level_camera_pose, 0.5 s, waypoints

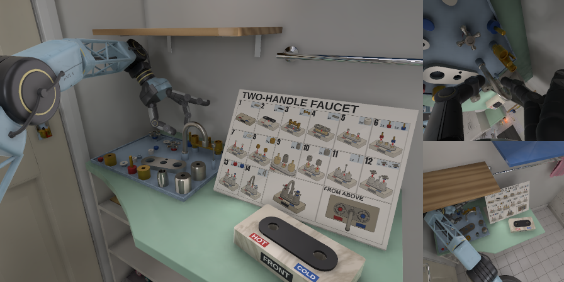R -117 304 837, 56 80 -23, 82 -49 29, 33, tips 0 -30 175, 30 123 159, 0 26 178, -30 120 161. Camera 1250, 0 40 92, 100 1 0
R471576459556580477582451529033t500500500i500500500m500500500r500500500

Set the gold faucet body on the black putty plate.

R488583462532592480594470514034i500502497m500501500r500505495
